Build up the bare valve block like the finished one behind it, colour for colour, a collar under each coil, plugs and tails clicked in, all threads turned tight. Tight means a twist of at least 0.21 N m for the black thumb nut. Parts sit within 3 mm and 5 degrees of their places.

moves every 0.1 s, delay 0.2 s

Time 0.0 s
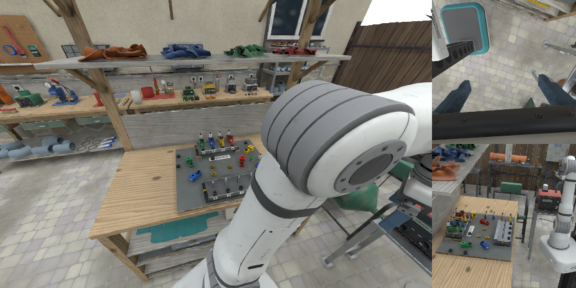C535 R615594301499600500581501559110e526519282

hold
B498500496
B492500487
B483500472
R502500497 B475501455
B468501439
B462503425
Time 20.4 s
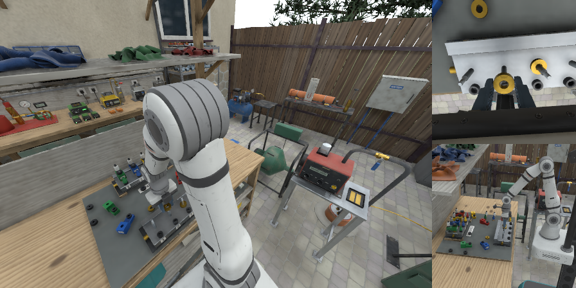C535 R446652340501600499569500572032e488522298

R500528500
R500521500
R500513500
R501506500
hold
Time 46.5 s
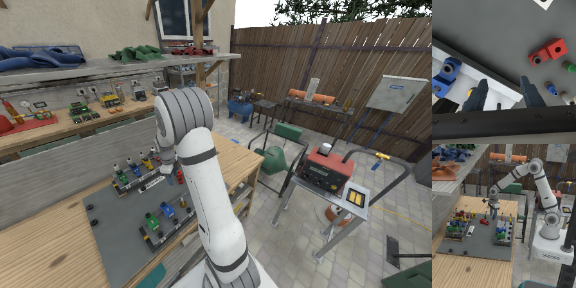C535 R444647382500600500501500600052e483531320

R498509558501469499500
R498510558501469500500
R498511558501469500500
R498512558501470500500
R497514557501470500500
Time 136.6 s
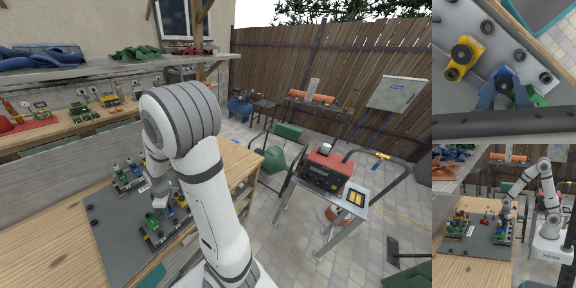C535 R445655340500600500502500400026e486523300

R500500500500499500511
hold
hold
hold
hold
hold
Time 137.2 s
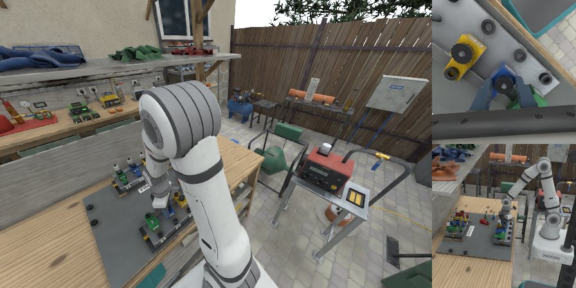C535 R445655340500600500503500400037e486523300

R500495500
R500485500
R498477501500500500540
R494473504500500500540
R486476510501497500540
R475483517502491501540
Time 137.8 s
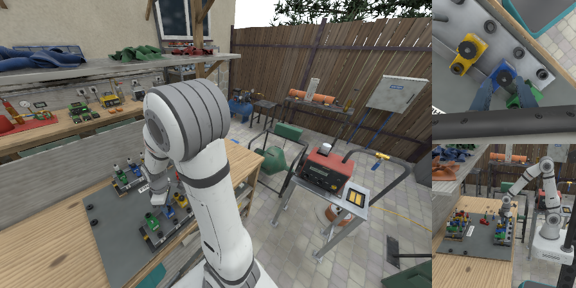C535 R444647341500600500503500400047e490521296

R467490523504484503540
R462496527507478506540
R463499527511475509536
R466499524513476510500
R470498522515478510500
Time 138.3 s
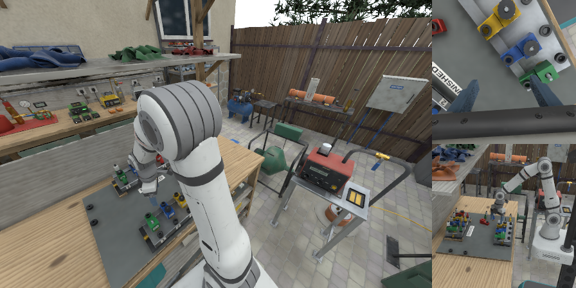C535 R428642353491599509532511406092e485523299

R472499520516480510500
R474499519516482510500
R474498518516485510500
R475497518517488510500
R475498518517490510500
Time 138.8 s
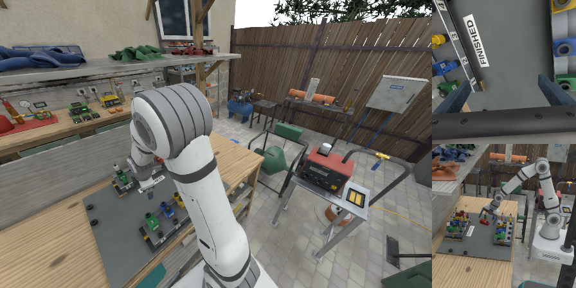C535 R415642362471592526556539427110e483524301

R475499518516493511500
R475500518514495513500
R475501518514498514500
R474502518513500514500
R474505519513501514500
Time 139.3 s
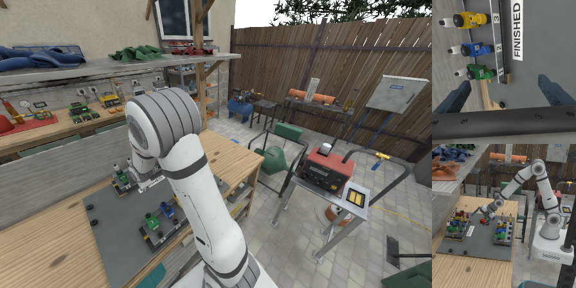C535 R402641372449574544554568450110e478526305

R473509520513502514500
R477514519513503513500
R482519515511502511500
R488521511508501508500
R492520508505501506500
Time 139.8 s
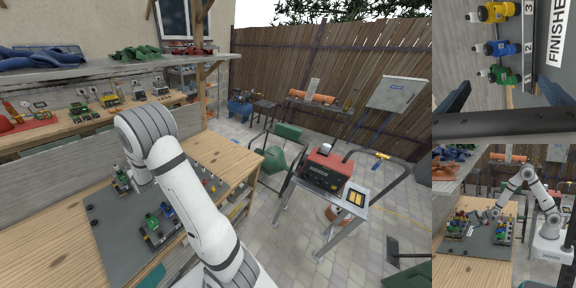C535 R388647383436546561533589468110e461539317

R494519506504501504500
R493518506
R492516507501500501500
R492513508
R494509507
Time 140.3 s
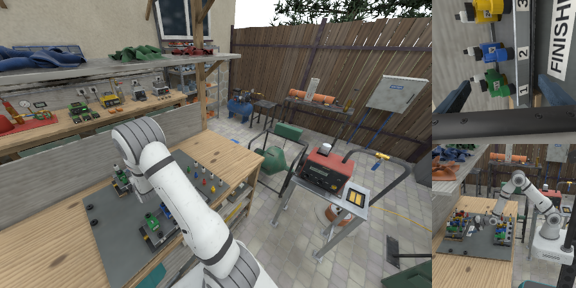C535 R384657386434538564527593474110e452550325

hold
R499500501
hold
hold
R500500500
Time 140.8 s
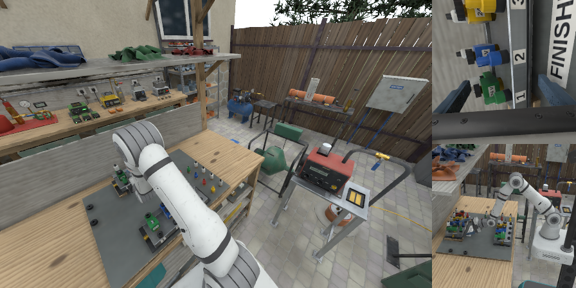C535 R382660388433538564527593474110e450552326

R499501501501500501500
R498502503
R497503503502500502500
R498501502502500502500
R498500502502500502500
R498499502502500502500
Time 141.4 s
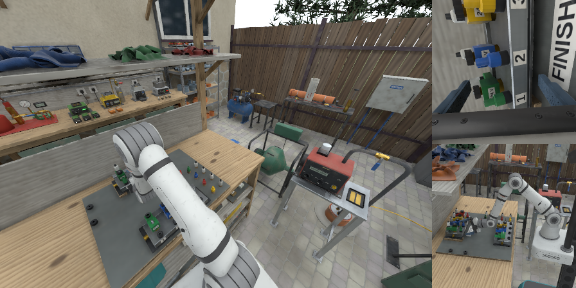C535 R381661389433535565525594476110e449555328

R497499503503500503500
R497500503503500503500
R497500503503500503500
R497500502503500503500
R497500502503500503500
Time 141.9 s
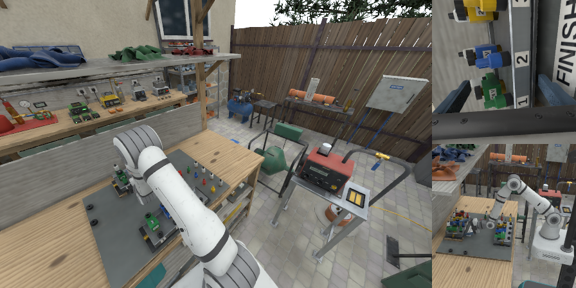C535 R380660391431530567521596480110e447557329

R498500502503500503500
R498499503503500503500
R498499503503500504500
R497500502503500504500
R497499502503500503500
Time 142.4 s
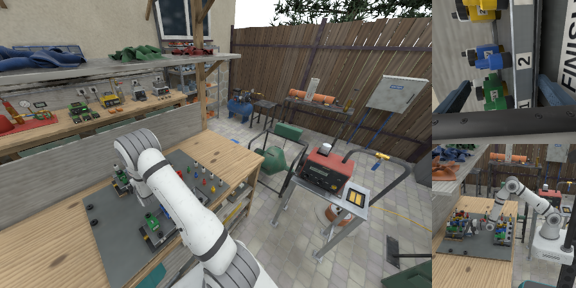C535 R378660392430522568516598485110e445561331

R497499502503500503500
R498499503503500503500
R497499503503500503500
R497498503503500503500
R497499502503500503500
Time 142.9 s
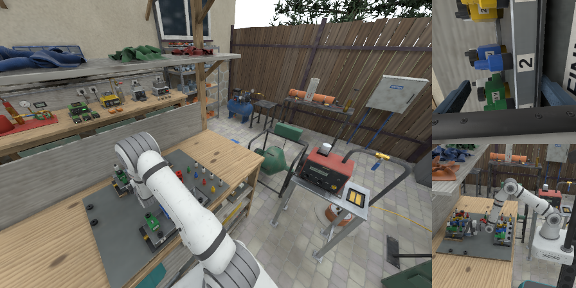C535 R377660394429514569510599490110e443565332

R498499503503500503500
R498499503503500503500
R498498504503500503500
R498499504503500503500
R498499504
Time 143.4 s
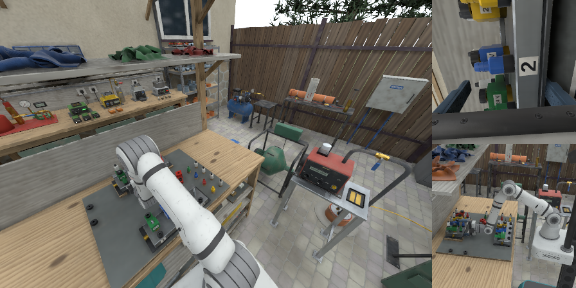C535 R376660395428507569505600495110e442568334

R498499504502500502500
R498498504
R498500505501500501500
R498500505
R497500505
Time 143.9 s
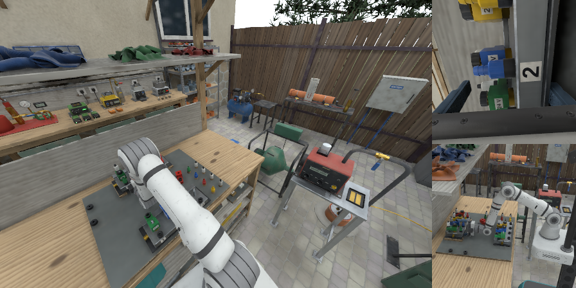C535 R374659397428501570501600499110e441571335

R497499505
R497500505
R497500505
R497500505
R497499504
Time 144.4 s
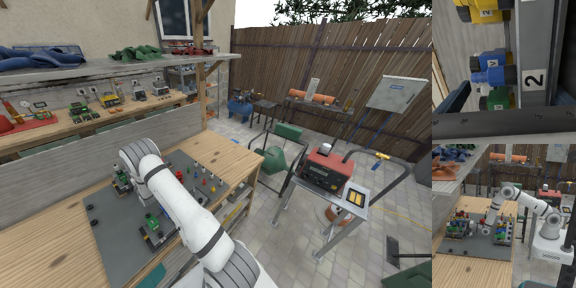C535 R373659400428501570501600500110e441572336

R496499504
R496500504
hold
hold
hold
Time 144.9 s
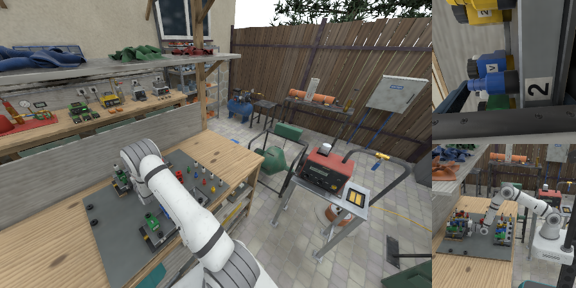C535 R371659402428501570501600500110e441573337

hold
R499499501
R499499502500500501500
R499499502
R499499501
R498499501501500500500
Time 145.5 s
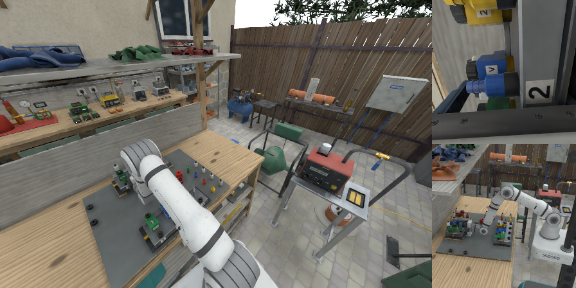C535 R371659403428500570500600500110e441574337

hold
hold
R500499500
hold
hold
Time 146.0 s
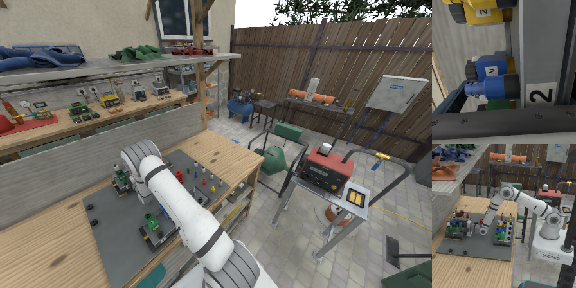C535 R370659404428500570500600500110e441574337

R500499500
hold
R500499500
R500499500
hold
R500499500
hold
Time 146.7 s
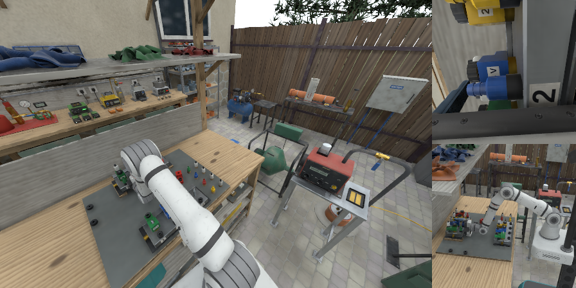C535 R370658404428500570500600500110e441574337

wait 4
R500499500500500501500
hold
R500498500499500501500
hold
R499498499500500501500
R498498498
R497498497
R497498496
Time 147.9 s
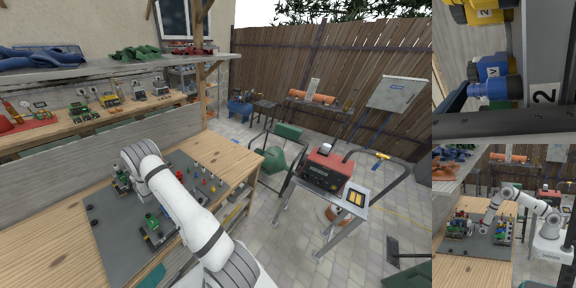C535 R370658404428500570499600499110e441574337

R496498496
R496498496
R497498497
R497498497
R497498497
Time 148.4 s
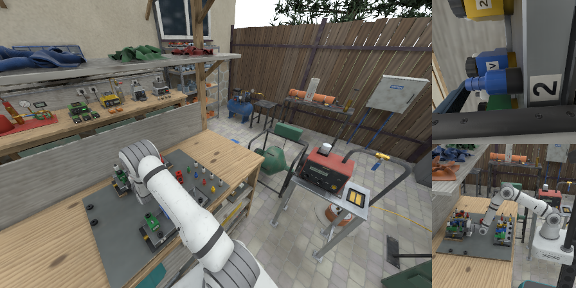C535 R368658402428500570500600499110e440574336

R497498496
R496498496
R496498496
R497498497
R497498496
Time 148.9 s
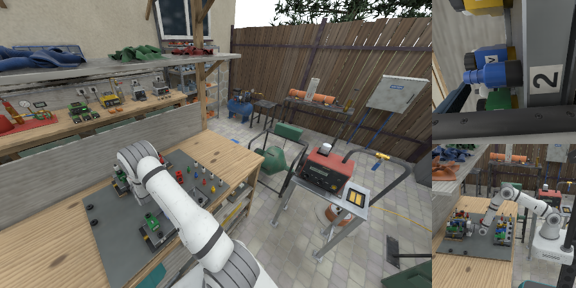C535 R367658401428500570500600499110e439574335

R496498496
R496498496
R497498497
R497498497
R497498497
